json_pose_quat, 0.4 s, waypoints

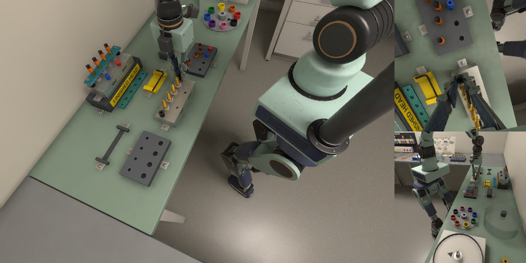R 368 210 934, 0 0 -100, -94 -34 0, 16. Camera -26 465 1430, 35 -27 -90, -68 -73 -5
{"arm": {"position": [0.368, 0.210, 0.934], "rotation": [0.001, -0.818, 0.575, -0.001], "gripper": 0.016}}

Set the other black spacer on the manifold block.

{"arm": {"position": [0.368, 0.210, 0.924], "rotation": [0.002, -0.818, 0.575, -0.001], "gripper": 0.000}}
